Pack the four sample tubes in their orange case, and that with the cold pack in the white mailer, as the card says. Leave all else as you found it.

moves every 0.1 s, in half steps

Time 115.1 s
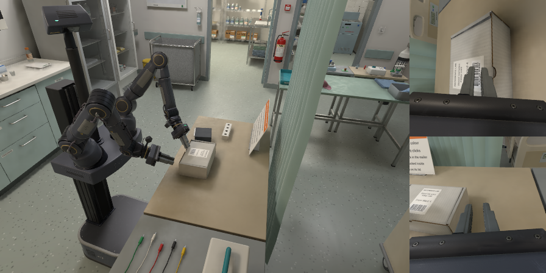C533 R466696492593537500500500400018e403603462 L481710541545561434438574526010e438601602

L540500486517524475500
L533504489517522475500
L521510493516520477500
L509518496509514485500
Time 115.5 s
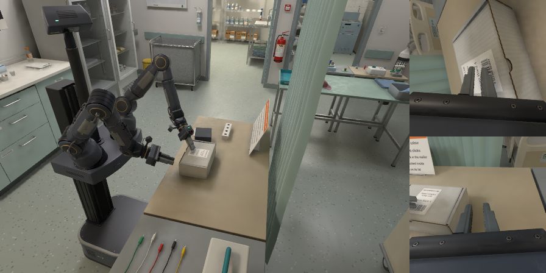C533 R466696492593537500500500400018e403603462 L489711538545561434458579545010e441603598

L502524499504504494500
L498518501
hold
L497496499
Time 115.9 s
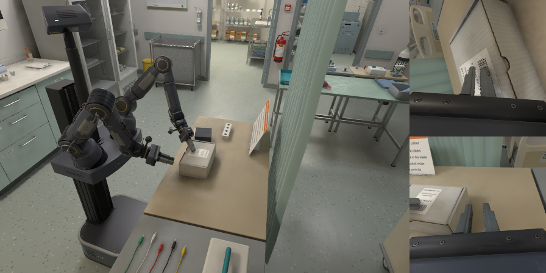C533 R466696492593537500500500400018e404603462 L489713538546560434462580546009e444605597

L504484498
L532482492e499500512
L557490485
L542510491
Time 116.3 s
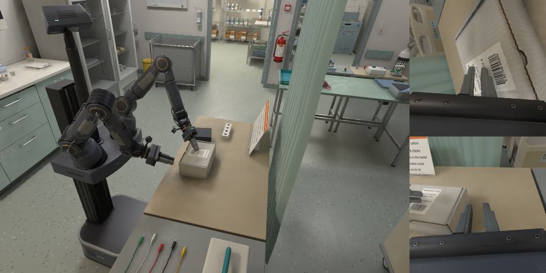C533 R466696492593537500500500400018e404603461 L496711536545561435461579547010e444605598

L514522496
L500516500
hold
L497496499
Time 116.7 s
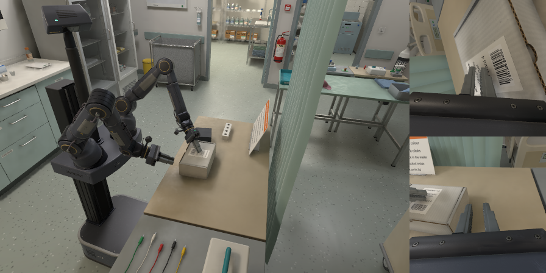C533 R466696492593537500500500400018e404603462 L498713536546560434462580546009e446607597

L502484499
L532482492
L558490487
L541510490
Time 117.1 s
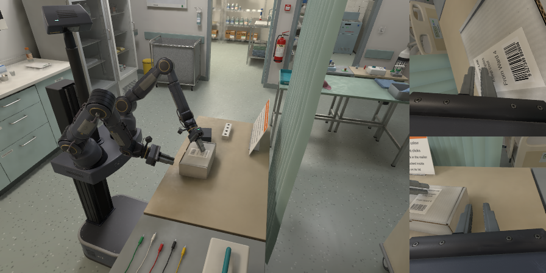C533 R466696492593537500500500400018e404603461 L505711534545561435461579547010e447608598

L514520496
L498516501
L496508502500500500500
L498496501
